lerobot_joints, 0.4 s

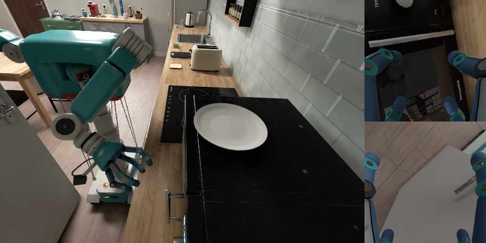R joints 2 127 0 78 -54 99 81, 327 -600 1258, 0 0 -100, 0 100 0, 126, tips 0 -73 123, 72 0 123, 0 72 123, -72 0 123. L joints 108 42 -125 75 -110 85 -13, 619 411 1106, 31 81 -49, 51 -58 -63, 74, tips 0 44 123, 44 0 123, 0 -43 123, -44 0 123. Torso joints 504. Camera 871 514 1510, -77 2 -64, -1 100 4
{"right_j1.pos": 1.7, "right_j2.pos": 127.1, "right_j3.pos": 0.4, "right_j4.pos": 77.6, "right_j5.pos": -53.8, "right_j6.pos": 98.7, "right_j7.pos": 80.8, "right_grip.pos": 100, "right_thumb_x.pos": 0.0, "right_thumb_y.pos": -72.5, "right_thumb_z.pos": 123.2, "right_index_x.pos": 72.4, "right_index_y.pos": 0.0, "right_index_z.pos": 123.3, "right_middle_x.pos": 0.0, "right_middle_y.pos": 72.4, "right_middle_z.pos": 123.3, "right_ring_x.pos": -72.4, "right_ring_y.pos": 0.0, "right_ring_z.pos": 123.3, "left_j1.pos": 107.6, "left_j2.pos": 42.5, "left_j3.pos": -124.9, "left_j4.pos": 74.8, "left_j5.pos": -109.7, "left_j6.pos": 84.6, "left_j7.pos": -13.5, "left_grip.pos": 59, "left_thumb_x.pos": 0.0, "left_thumb_y.pos": 43.8, "left_thumb_z.pos": 123.4, "left_index_x.pos": 43.5, "left_index_y.pos": 0.0, "left_index_z.pos": 123.0, "left_middle_x.pos": 0.0, "left_middle_y.pos": -43.5, "left_middle_z.pos": 123.0, "left_ring_x.pos": -43.5, "left_ring_y.pos": 0.0, "left_ring_z.pos": 123.0, "t1.pos": 504.5}

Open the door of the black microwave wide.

{"right_j1.pos": 1.7, "right_j2.pos": 127.1, "right_j3.pos": 0.4, "right_j4.pos": 77.6, "right_j5.pos": -53.8, "right_j6.pos": 98.7, "right_j7.pos": 80.8, "right_grip.pos": 100, "right_thumb_x.pos": 0.0, "right_thumb_y.pos": -72.5, "right_thumb_z.pos": 123.2, "right_index_x.pos": 72.3, "right_index_y.pos": 0.0, "right_index_z.pos": 123.3, "right_middle_x.pos": 0.0, "right_middle_y.pos": 72.3, "right_middle_z.pos": 123.3, "right_ring_x.pos": -72.3, "right_ring_y.pos": 0.0, "right_ring_z.pos": 123.3, "left_j1.pos": 103.1, "left_j2.pos": 38.1, "left_j3.pos": -126.1, "left_j4.pos": 65.0, "left_j5.pos": -112.7, "left_j6.pos": 82.1, "left_j7.pos": -14.4, "left_grip.pos": 59, "left_thumb_x.pos": 0.0, "left_thumb_y.pos": 43.7, "left_thumb_z.pos": 123.4, "left_index_x.pos": 43.3, "left_index_y.pos": 0.0, "left_index_z.pos": 123.3, "left_middle_x.pos": 0.0, "left_middle_y.pos": -43.3, "left_middle_z.pos": 123.3, "left_ring_x.pos": -43.3, "left_ring_y.pos": 0.0, "left_ring_z.pos": 123.3, "t1.pos": 504.5}
